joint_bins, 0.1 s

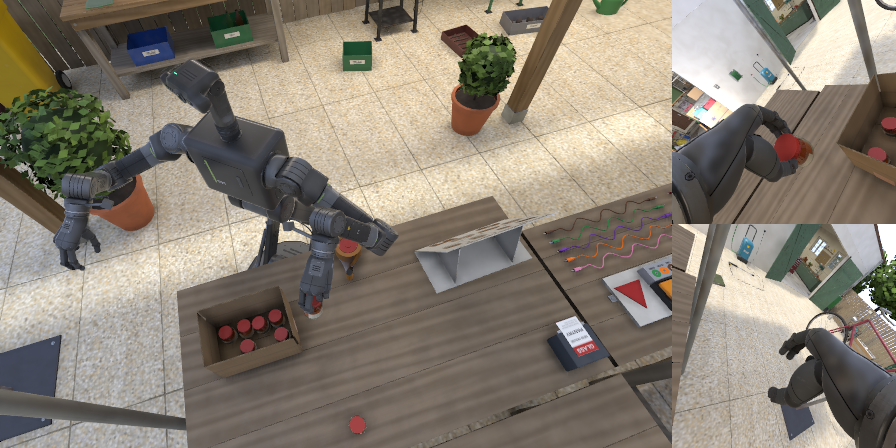R joints 46 52 -19 124 51 -90 32, 469 -270 364, 24 3 -97, 96 14 24, 55, tips 15 12 124, 24 82 125, 6 82 125, -10 40 66, -21 39 59. L joints -1 59 49 138 65 -102 26, 318 426 385, 24 4 -97, -96 -15 -25, 38, tips 15 -19 124, 24 -72 125, 7 -73 125, -10 -43 56, -22 -42 51. Torso joints 378. Base. Camera 575 666 1281, -47 -26 -84, -42 91 -5

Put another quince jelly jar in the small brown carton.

128 128 128 128 128 128 128 147 128 128 128 128 128 128 128 128 128 128 128 128 128 128 128 134 138 121 127 132 129 138 63 128 128 128 128 128 128 128 128 128 128 128 128 128 128 128 128 128 128 128
